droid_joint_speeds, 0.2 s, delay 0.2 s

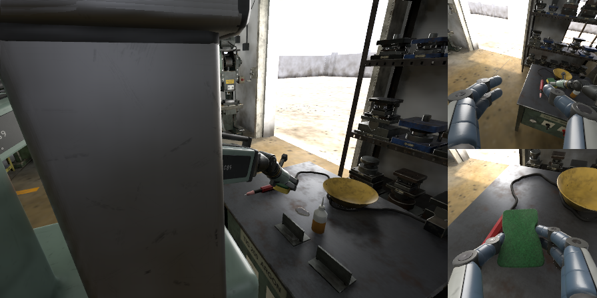R joints 65 70 12 2 -22 88, 299 -701 80, 32 -67 -67, -90 -43 0, 47, tips 0 -34 146, 12 30 147, -12 31 147. L joints -28 103 23 56 -58 35, 486 -255 409, 22 -91 -34, -96 -26 7, 67, tips 0 43 146, 12 -41 147, -12 -41 147. Torso joints 585. Camera -293 -175 540, 85 -36 -37, -40 -92 -3

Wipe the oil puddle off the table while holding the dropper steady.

[-0.23, 0.03, 0.050, -1.06, -0.46, 1.54, 0.74, 0.000, 0.000, 0.000, 0.000, 0.000, 0.000, 0.000, 0.000, 0.000, -0.52, 0.18, 0.032, -0.55, 0.21, 0.53, 0.46, 0.000, 0.000, 0.000, 0.000, 0.000, 0.000, 0.000, 0.000, 0.000, 0.000]
